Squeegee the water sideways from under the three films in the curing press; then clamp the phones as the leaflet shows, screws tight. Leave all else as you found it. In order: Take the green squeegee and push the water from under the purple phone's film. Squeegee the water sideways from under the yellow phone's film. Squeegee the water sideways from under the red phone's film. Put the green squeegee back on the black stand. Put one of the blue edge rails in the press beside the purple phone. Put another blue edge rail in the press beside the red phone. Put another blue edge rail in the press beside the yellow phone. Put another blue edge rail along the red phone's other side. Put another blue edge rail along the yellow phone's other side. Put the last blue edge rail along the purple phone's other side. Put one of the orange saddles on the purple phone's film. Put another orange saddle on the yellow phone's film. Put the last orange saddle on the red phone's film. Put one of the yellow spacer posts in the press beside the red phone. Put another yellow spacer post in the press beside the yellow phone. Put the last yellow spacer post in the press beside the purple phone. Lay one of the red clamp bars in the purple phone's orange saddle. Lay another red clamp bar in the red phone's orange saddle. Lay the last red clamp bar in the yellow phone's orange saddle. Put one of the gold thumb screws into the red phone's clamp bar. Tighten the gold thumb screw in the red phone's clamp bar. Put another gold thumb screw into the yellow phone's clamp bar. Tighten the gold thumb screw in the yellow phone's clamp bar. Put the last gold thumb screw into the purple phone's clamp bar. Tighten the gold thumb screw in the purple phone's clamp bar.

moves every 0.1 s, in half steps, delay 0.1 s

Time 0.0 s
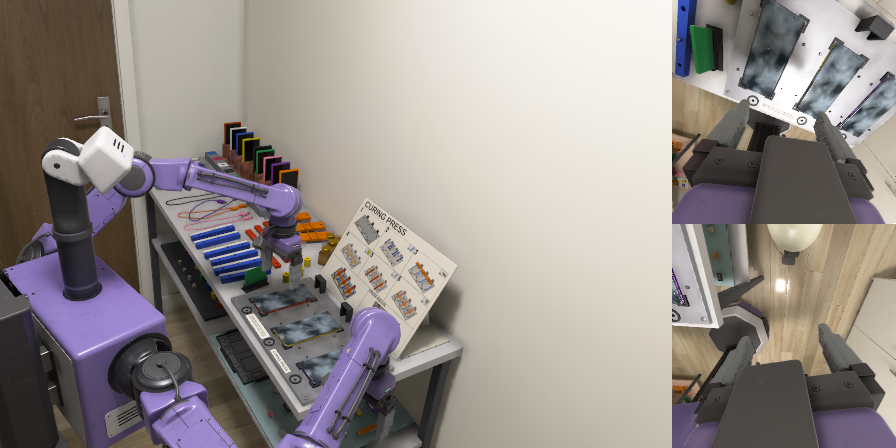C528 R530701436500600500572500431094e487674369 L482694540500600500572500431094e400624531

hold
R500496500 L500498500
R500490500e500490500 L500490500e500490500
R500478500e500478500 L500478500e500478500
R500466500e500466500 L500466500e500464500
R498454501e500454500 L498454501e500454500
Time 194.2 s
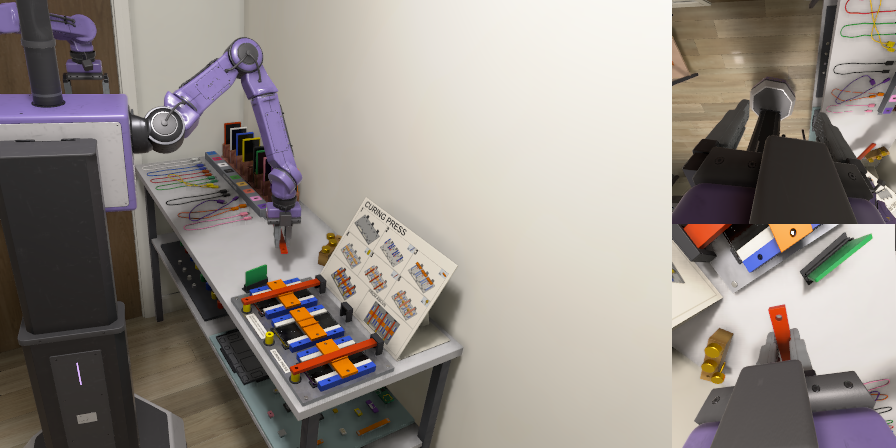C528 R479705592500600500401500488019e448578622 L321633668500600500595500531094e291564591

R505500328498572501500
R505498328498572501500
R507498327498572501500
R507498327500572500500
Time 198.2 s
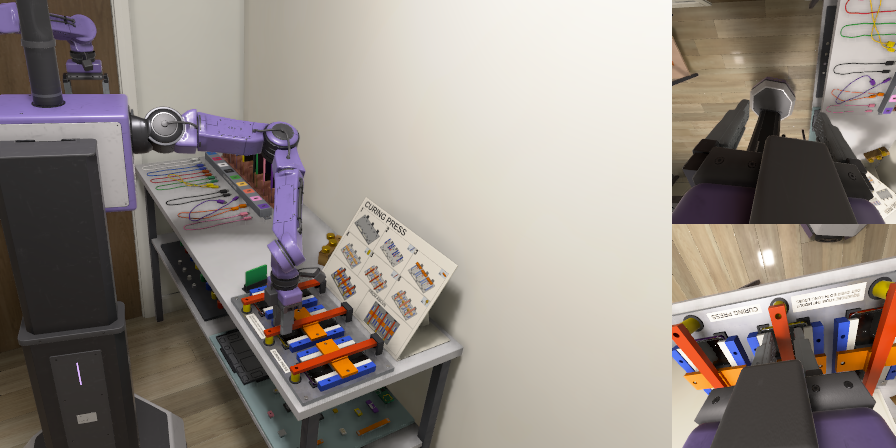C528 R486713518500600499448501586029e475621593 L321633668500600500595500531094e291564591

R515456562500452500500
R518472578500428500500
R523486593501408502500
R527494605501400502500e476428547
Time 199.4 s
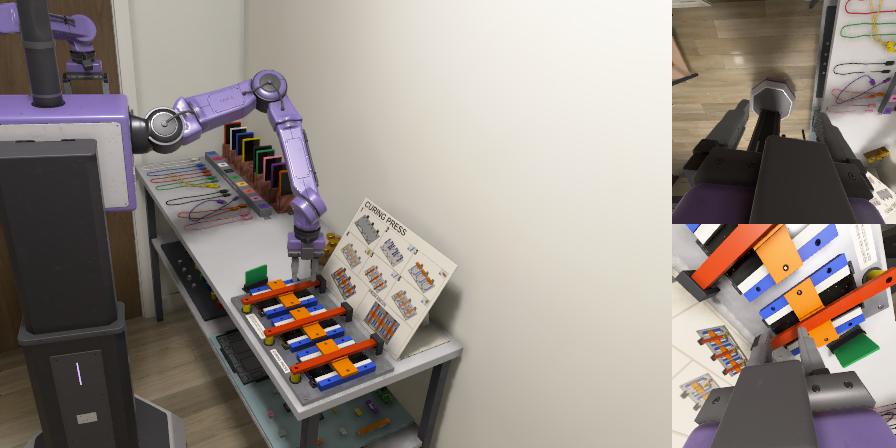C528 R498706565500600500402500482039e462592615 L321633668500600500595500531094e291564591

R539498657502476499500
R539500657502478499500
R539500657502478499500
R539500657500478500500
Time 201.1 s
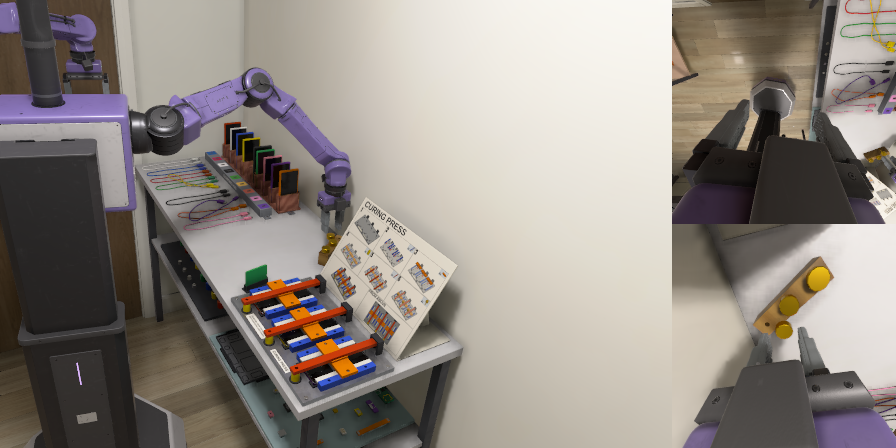C528 R516708633500600500414500449039e452598629 L321633668500600500595500531094e291564591

R498514501
R498530501
R498542501
R500542500
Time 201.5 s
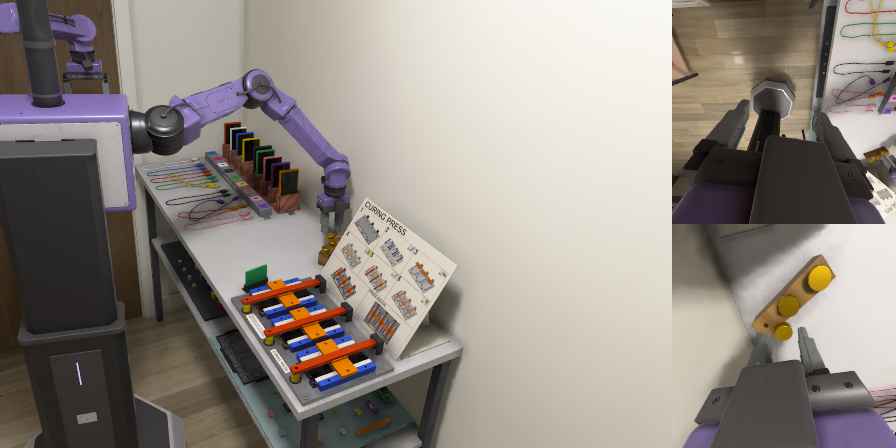C528 R515711633500600500414500449039e453600629 L321633668500600500595500531094e291564591

R500530500
R500516500
hold
hold
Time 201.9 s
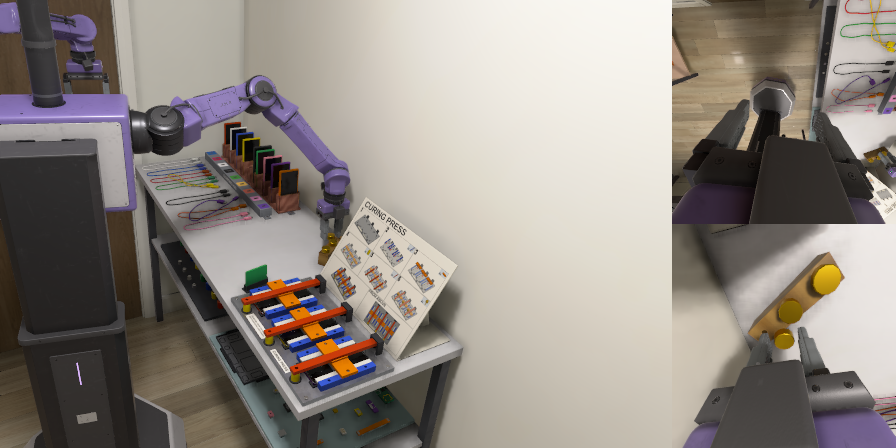C528 R516715633500600500414500449039e455603628 L321633668500600500595500531094e291564591

hold
hold
R500500500500500500461
hold
hold
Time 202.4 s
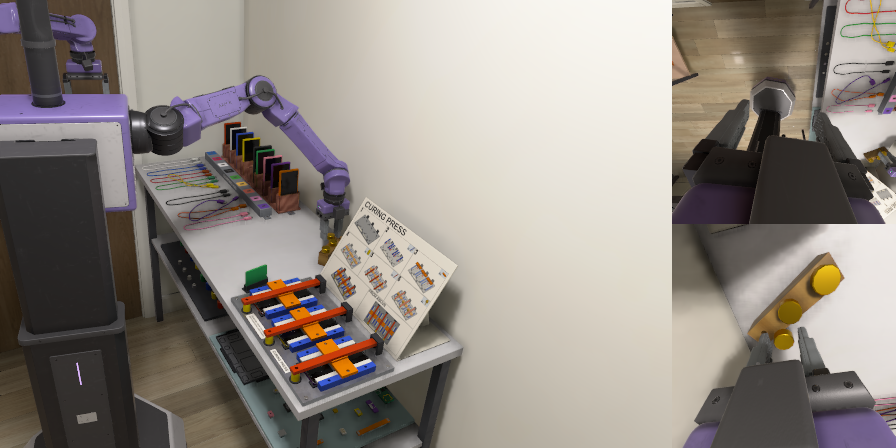C528 R516715633500600500414500449027e455603628 L321633668500600500595500531094e291564591

hold
hold
hold
R500478500
R500456500
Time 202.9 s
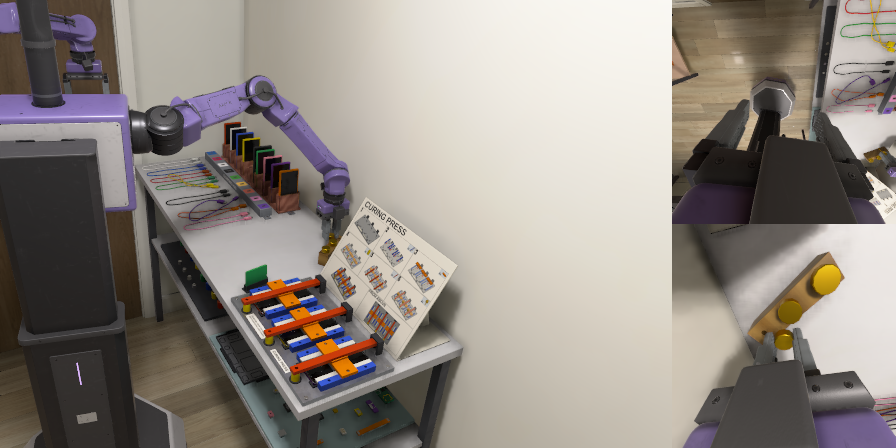C528 R515715633500600500414500449026e455602629 L321633668500600500595500531094e291564591

R500434500
R499424498
R494422492
R489428483500496500500
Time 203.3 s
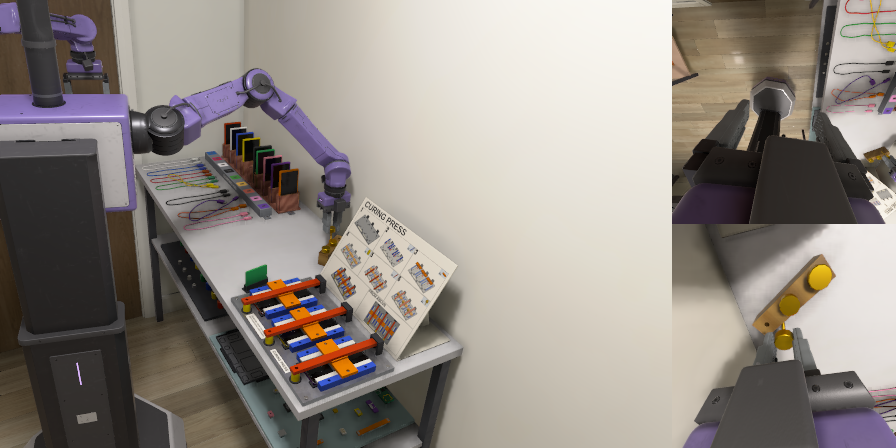C528 R516706633500600500414500449026e451595629 L321633668500600500595500531094e291564591

R478444464500478500500
R467460445500456500500e479450494
R452476419498430501500e484446486
R439486396498410501500e490444476
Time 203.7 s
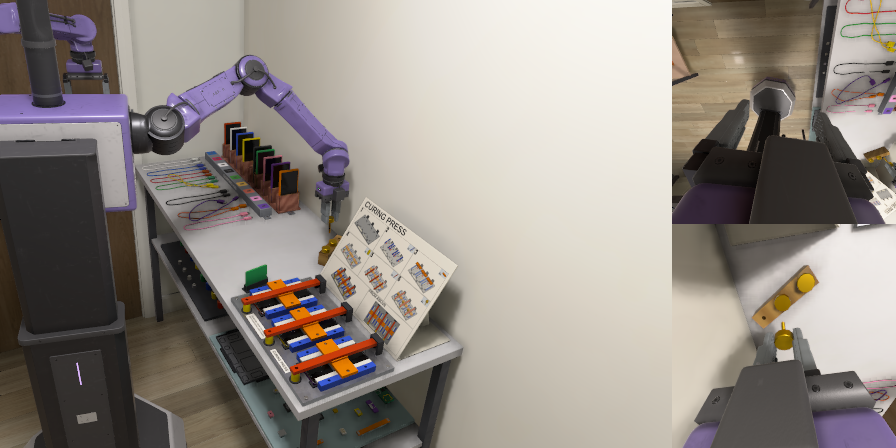C528 R512697628500600501422501438026e448587629 L321633668500600500595500531094e291564591

R428494379498398501500e497440462
R422498371498392501500e503440452
R419498366498390501500e510442442
R418500364498388501500e514448438
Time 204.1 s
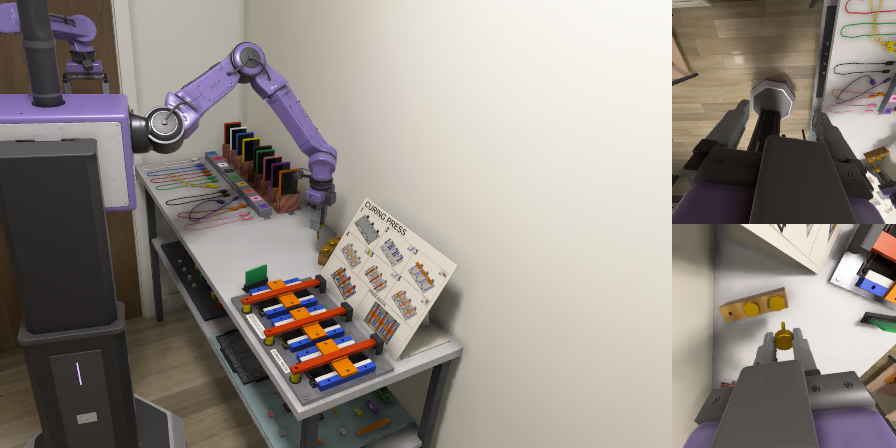C528 R501696610500600500465500406026e447577622 L321633668500600500595500531094e291564591

R417500365498388501500e511462450
R417500365498388501500e508484471
R417500365498388501500e506504495
R418500364498388501500e513520505
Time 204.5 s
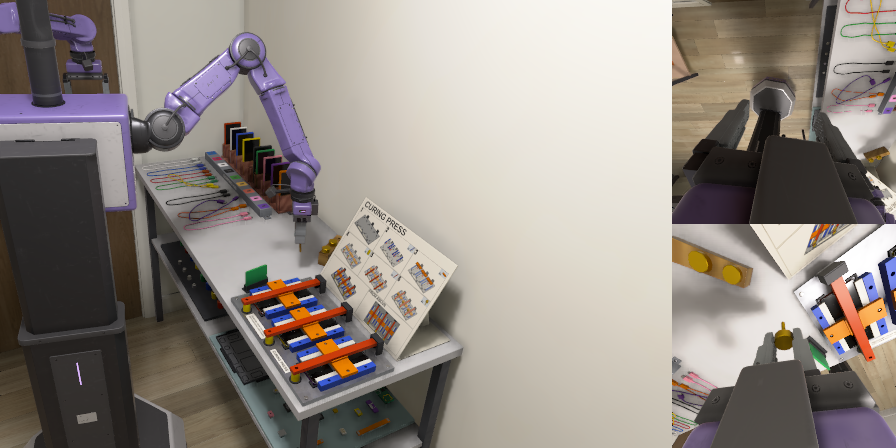C528 R488696588500600500524500403026e449572615 L321633668500600500595500531094e291564591

R419500366498388501500e523528502
R421498365500388500500e535530490
R422498367500388500500e544542485
R424500370500386500500e551560486
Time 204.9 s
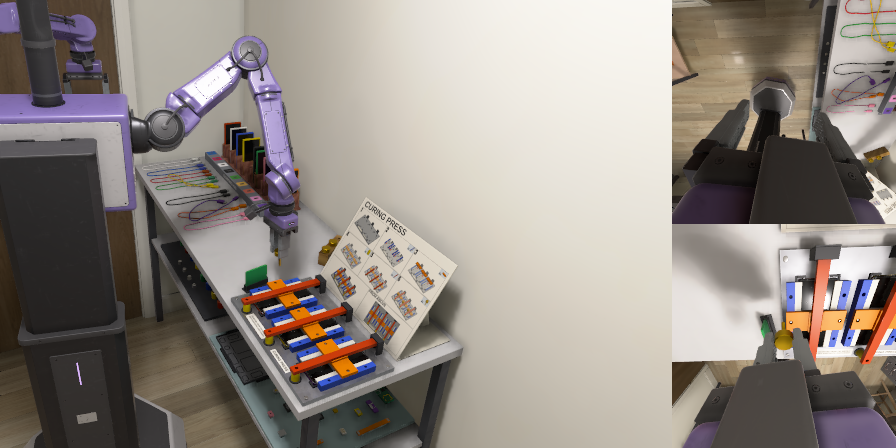C528 R476696567500600500574501433026e454577614 L321633668500600500595500531094e291564591

R429504381497388499500e553570485
R439508396497394499500e553580485
R451516417497424499500e548582485
R463524438e541578484
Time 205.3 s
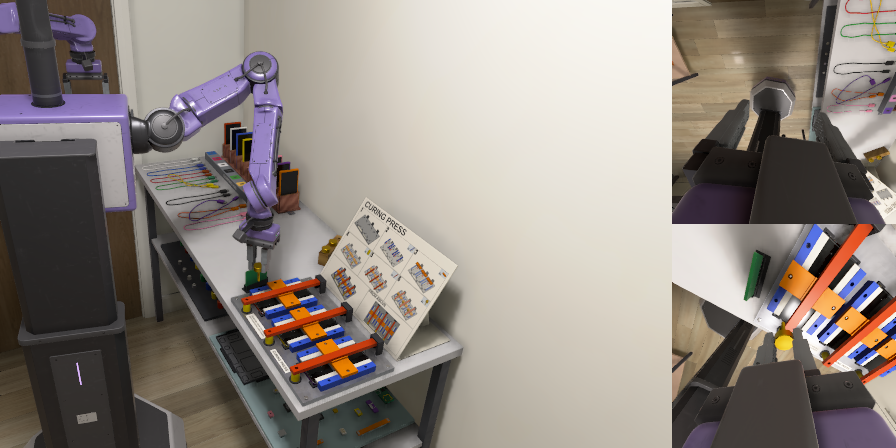C528 R465697549500600500599500486026e462589612 L321633668500600500595500531094e291564591

R476520460e527556491
R488512479500494500500
hold
hold
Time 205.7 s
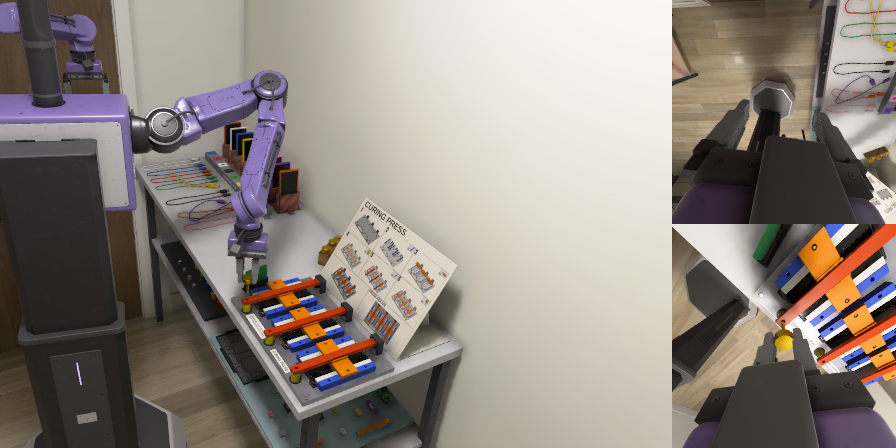C528 R461700543500600500600500498026e466596611 L321633668500600500595500531094e291564591

hold
hold
R502508504493496499500e490526529
R502518504485494496500e481550556
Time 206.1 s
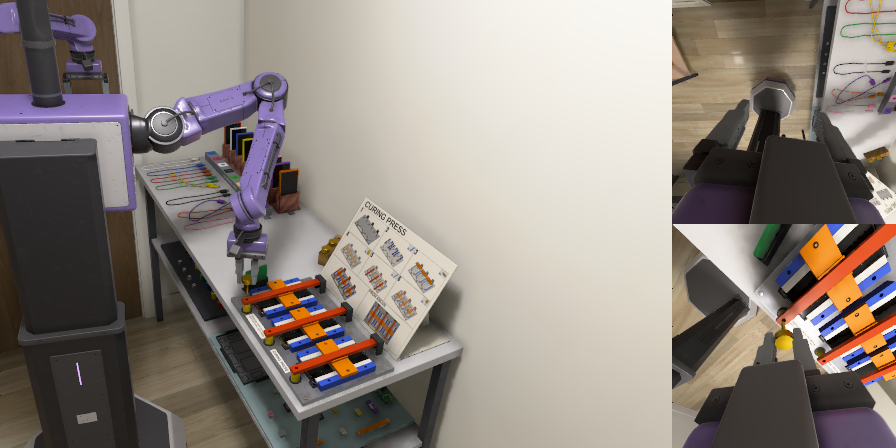C528 R461700543500600499600500499026e466596611 L321633668500600500595500531094e291564591

R499524503479492497500e472566567
R496526500e482556549
R495528498e492548524
R498530496e500540509
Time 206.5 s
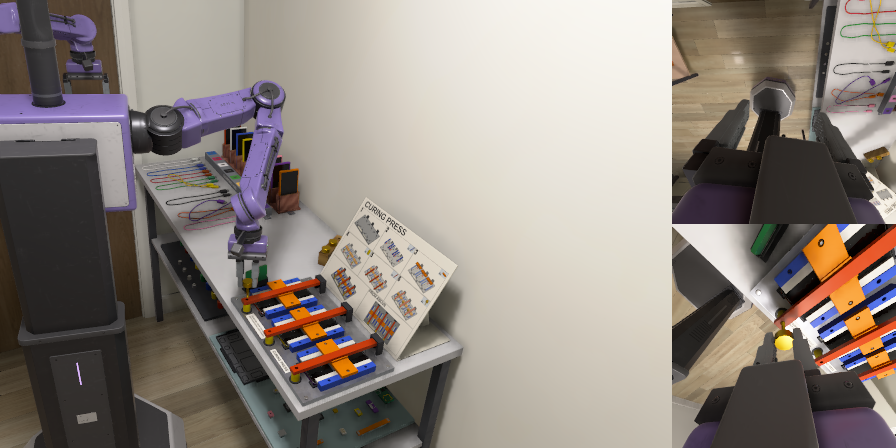C528 R461704543501599490600499502026e462605620 L321633669500600500595500531094e291564591

R500534496e504538503
R500550500e506542499
R502560504e509546496
R503558507e508542494
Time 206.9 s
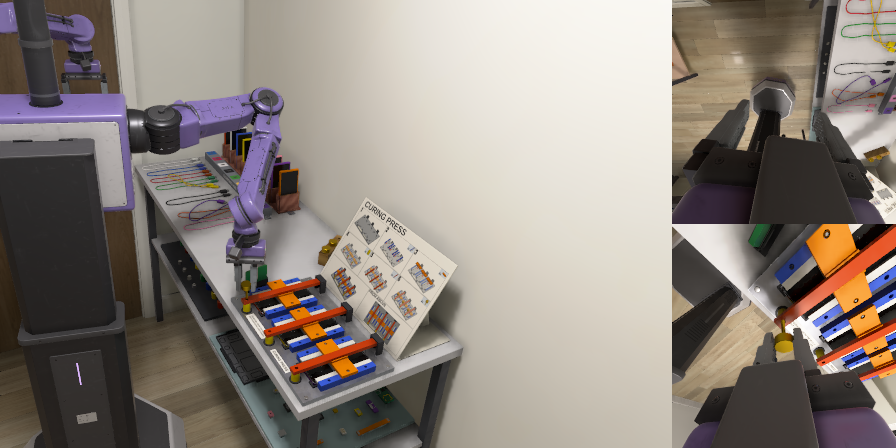C528 R460709542502599489600498502027e463612621 L320633668500600500595500531094e291564591

R503538505e505530497
R503534510
hold
hold
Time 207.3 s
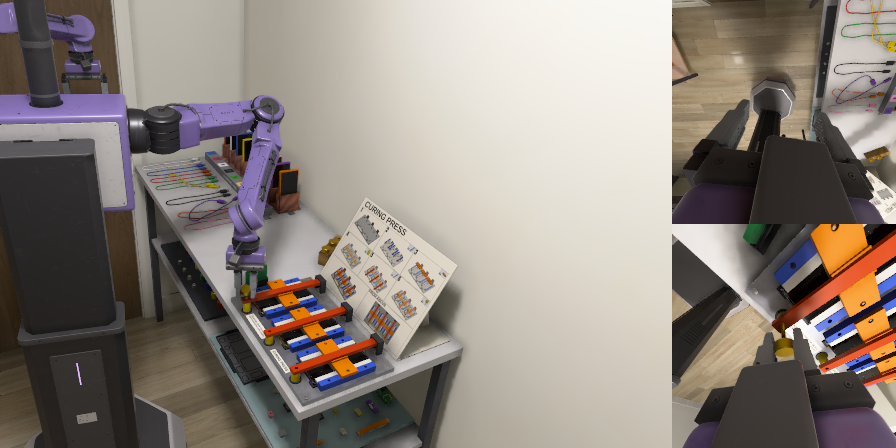C528 R460710541502599489600498502026e462615621 L320633668500600500595500531094e291564591

hold
hold
hold
R504510513
R504496513
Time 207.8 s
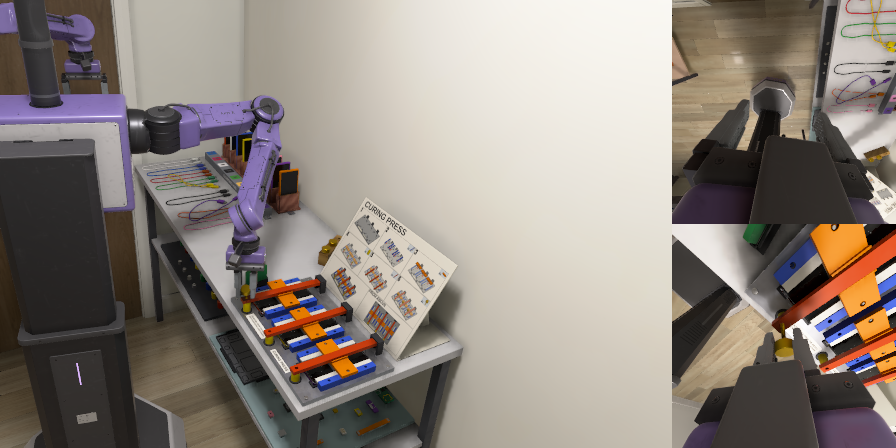C528 R460710541502599488600498502026e462615621 L320633668500600500595500531094e291564591

R503478512
R504464509
R502450504
R502450504
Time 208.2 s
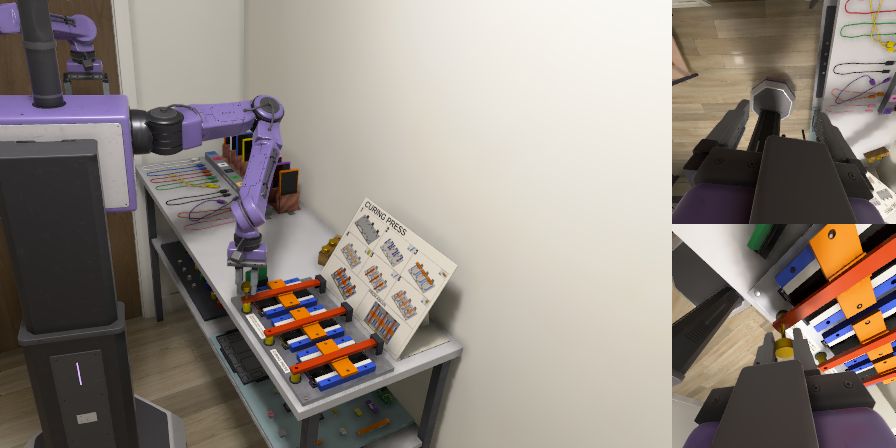C528 R461706543501599489600499503026e460615624 L321633668500600500595500531094e291564591

R499464503
hold
hold
R500498500
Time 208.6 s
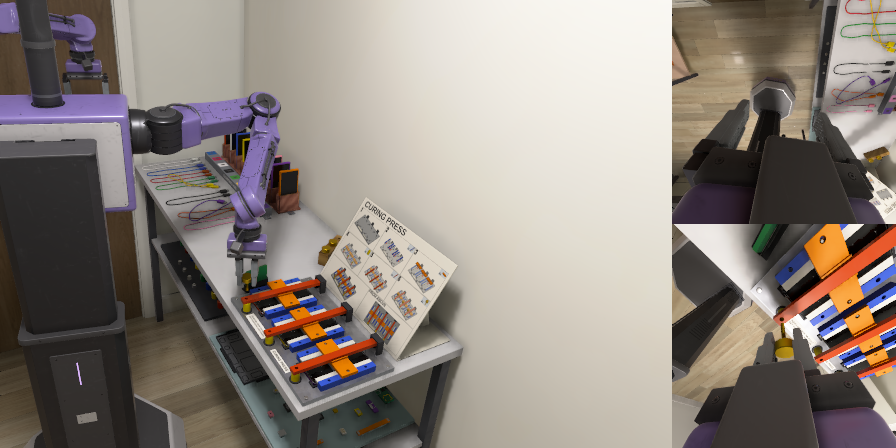C528 R461702543501599490600499502026e459614626 L321633668500600500595500531094e291564591

hold
hold
hold
hold
R502500499497514499500
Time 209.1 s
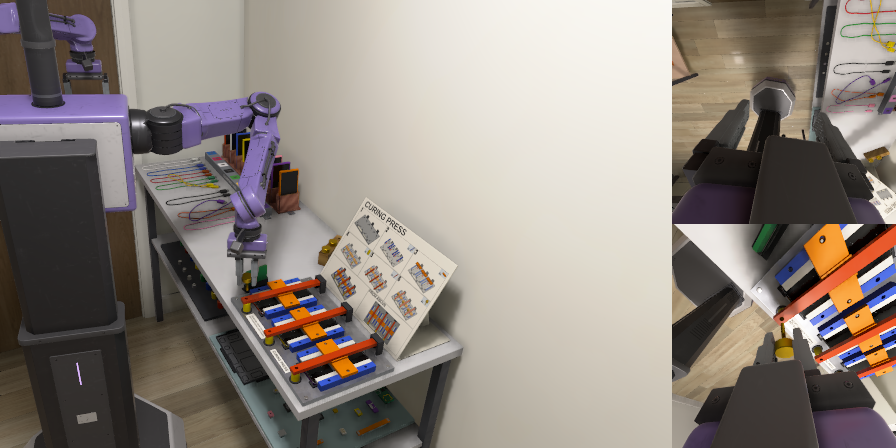C528 R461702543501599490600499502026e459614625 L321633668500600500595500531094e291564591

R501502497494528501500
R499502498492540502500
R499502498492546502500
R498502501490546503500
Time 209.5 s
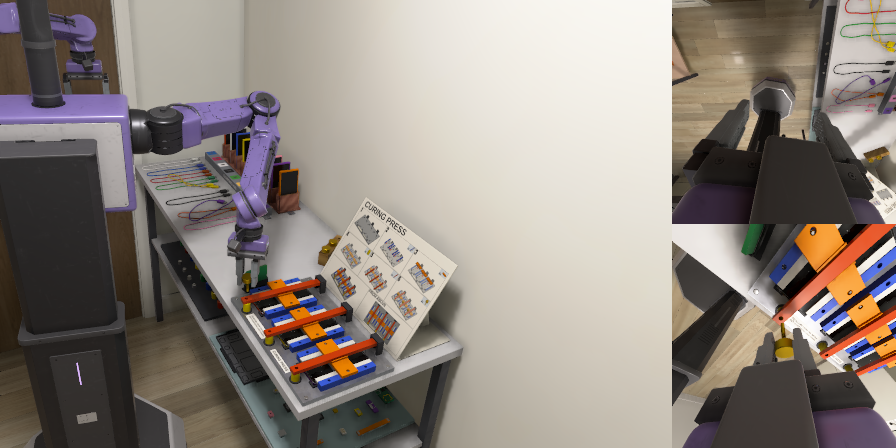C528 R461702543499599487599499485026e458613626 L321633668500600500595500531094e291564591

R500502500490548503500
R500502500490548503500
R500502500490548503500
R498502501491548504500
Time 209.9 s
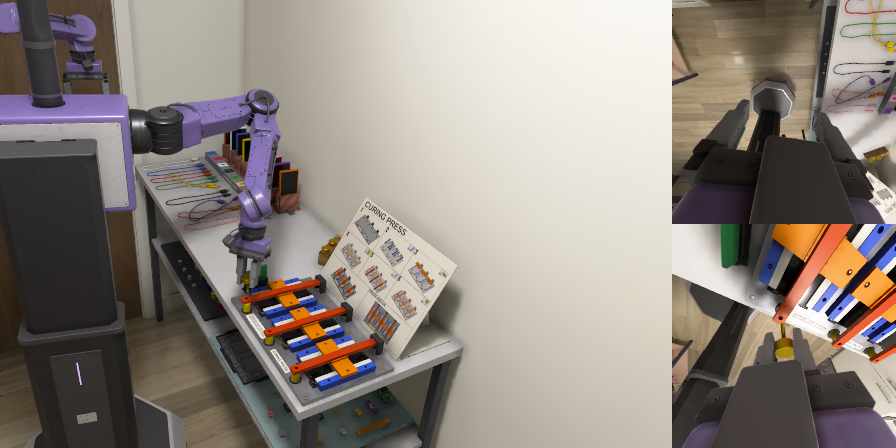C528 R461703543493598483592499460026e457612628 L321633668500600500595500531094e291564591

R498502501491548504500
R498502501492548506500
R498504501494548505500
R496504500494548505500
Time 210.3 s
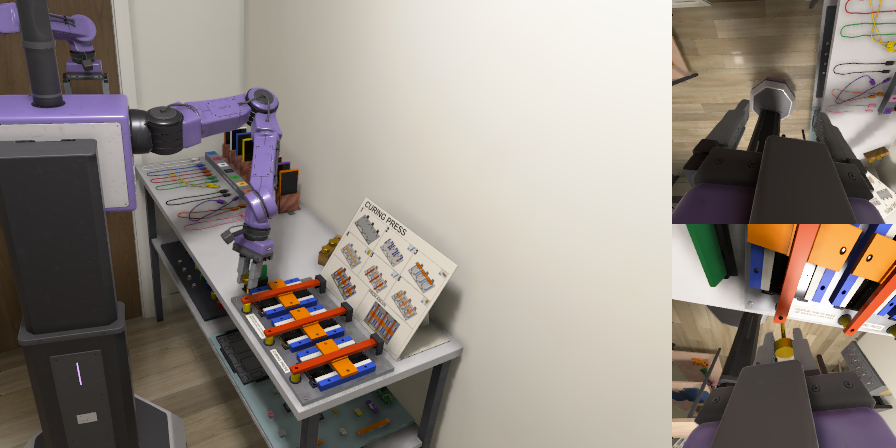C528 R460703543485597481578499437026e457611627 L321633668500600500595500531094e291564591

R496502502494548505500
R496502502493546508500
R496502502495544507500
R498510501496534506500
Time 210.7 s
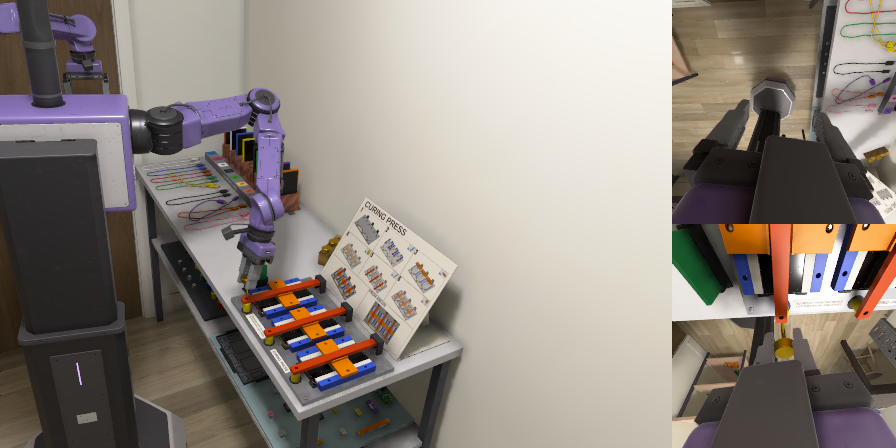C528 R460704543477596482560499420026e459611626 L321633668500600500595500531094e291564591

R499516503497522504500
R501516502
R501510502
R498504501500502500500
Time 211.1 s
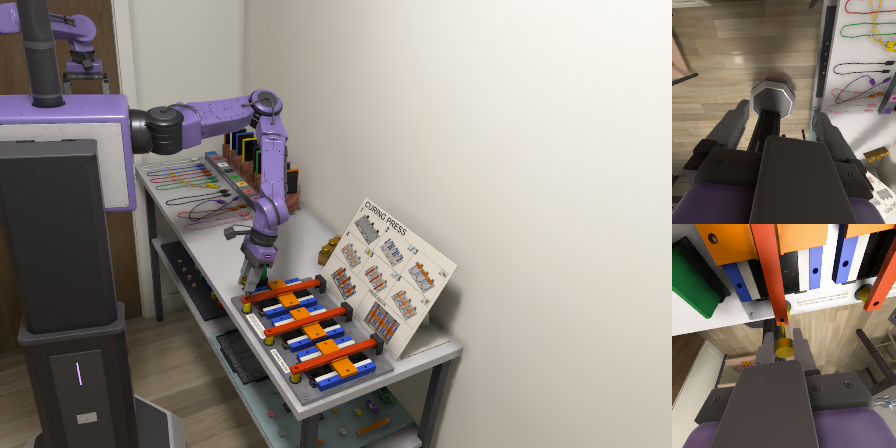C528 R460706544474595483552499414026e460612624 L321633668500600500595500531094e291564591

hold
hold
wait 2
R500504500
R500508500
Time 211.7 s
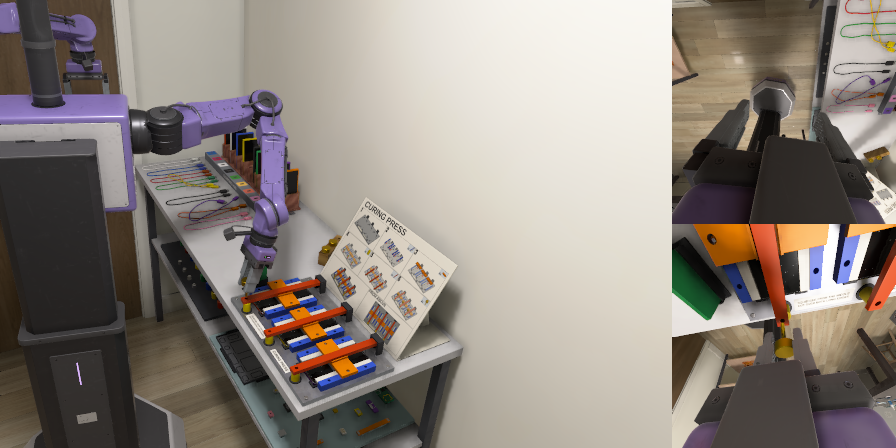C528 R460706544474595484551499414026e460612624 L321633668500600500595500531094e291564591

R500512500
R499512498
R499512498
R500510500
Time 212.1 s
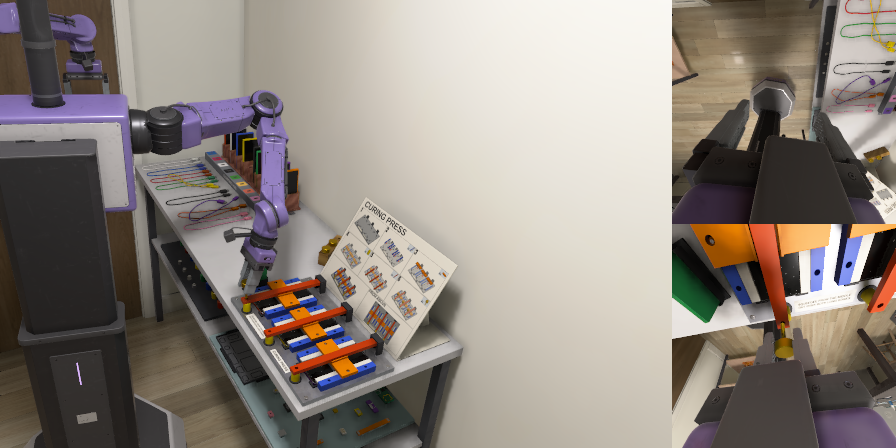C528 R460708544474595484551499414026e461612623 L321633668500600500595500531094e291564591

R502508499
R503506496
R504504494
R503502492
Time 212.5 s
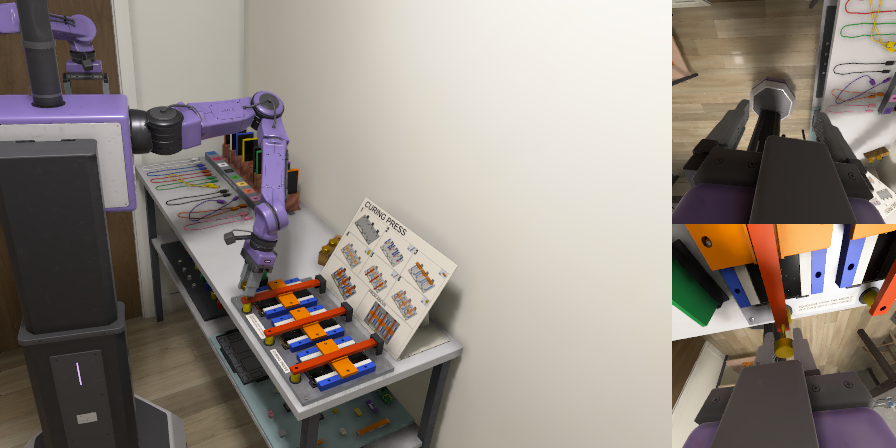C528 R460709543474595484551499414026e462612622 L321633668500600500595500531094e291564591

R502502495
R500504496
R499508498
R500510500
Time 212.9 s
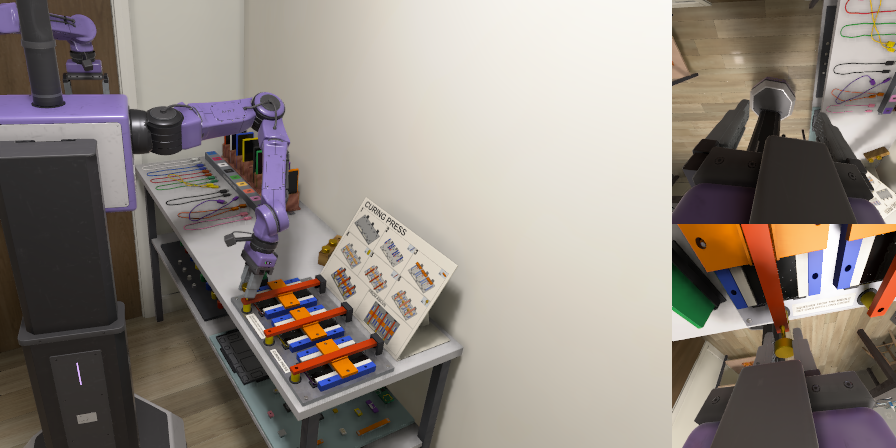C528 R460710542474595484551499414026e462613621 L321633668500600500595500531094e291564591

R500512500
R500514500
R498514501
R498516501
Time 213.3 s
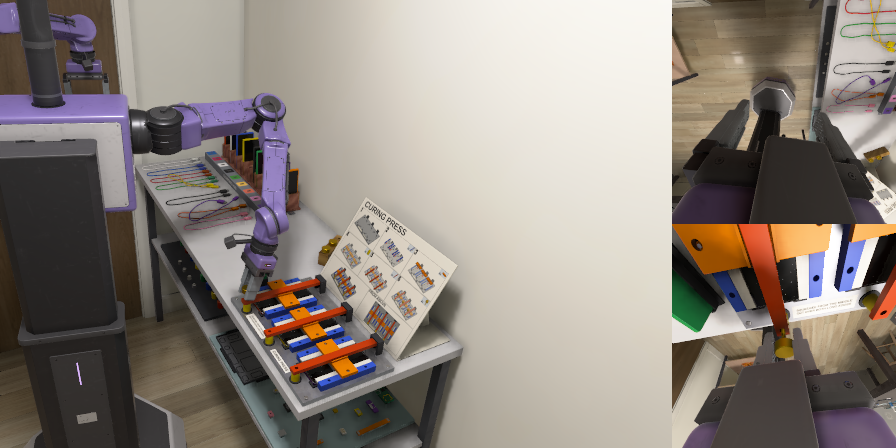C528 R460712542474595484551499414026e463613620 L321633668500600500595500531094e291564591

R498514501
R500514500
R500514500
R500516500
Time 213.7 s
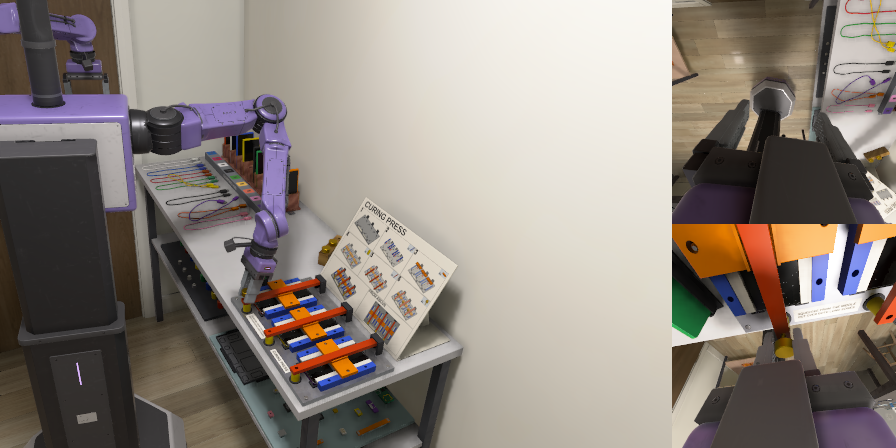C528 R460714543474595484551499414026e464614619 L321633668500600500595500531094e291564591

R500516500
R500514500
hold
hold
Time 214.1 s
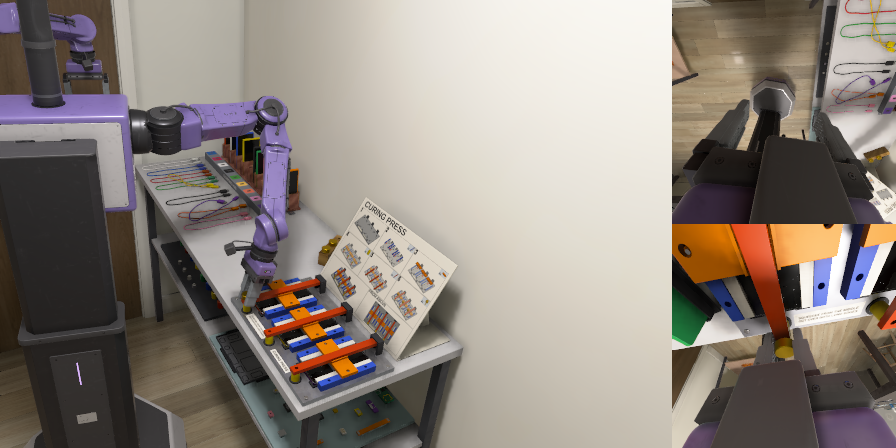C528 R460717542474595483551499414026e464614618 L321633668500600500595500531094e291564591

R500500500
hold
hold
hold
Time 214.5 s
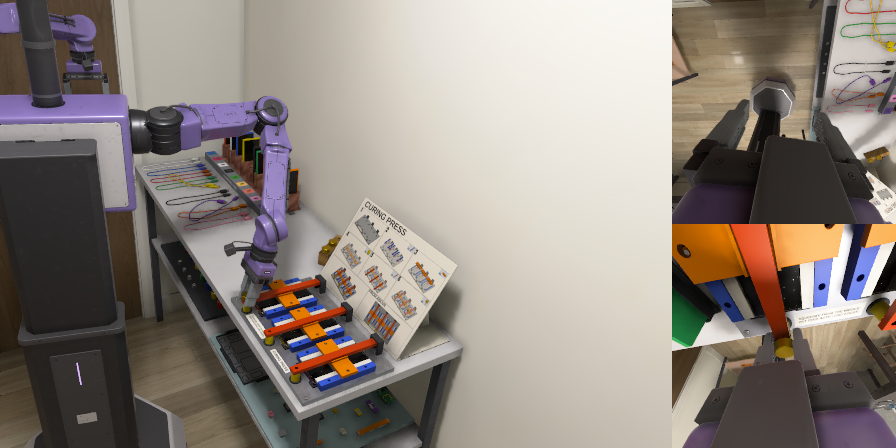C528 R460717542474595483551499414026e464614618 L321633668500600500595500531094e291564591

hold
hold
R500500500500500500512
hold
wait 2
